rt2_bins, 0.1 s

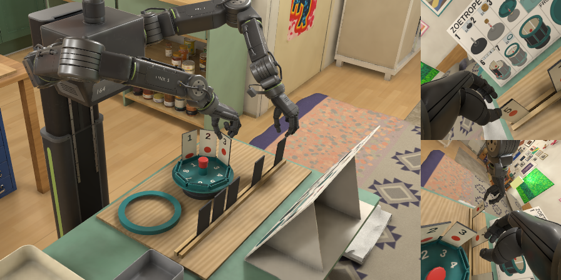R 518 37 201, 7 5 -100, 52 85 8, 18, tips 12 24 105, 19 55 106, 5 55 106, -9 34 52, -18 33 48. L 596 246 144, 0 -1 -100, -100 -1 0, 18, tips 13 -24 104, 20 -54 105, 6 -54 105, -8 -34 55, -18 -33 50. Base. Camera 1185 -995 943, -48 70 -53, 81 59 4

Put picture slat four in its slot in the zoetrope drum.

0 137 113 127 127 130 100 196 128 128 128 128 128 128 128 128 128 128 128 129 128 128 128 128 128 128 128 128 128 198 128 128 128 128 128 128 128 128 128 128 128 128 128 128 128 128 128 128
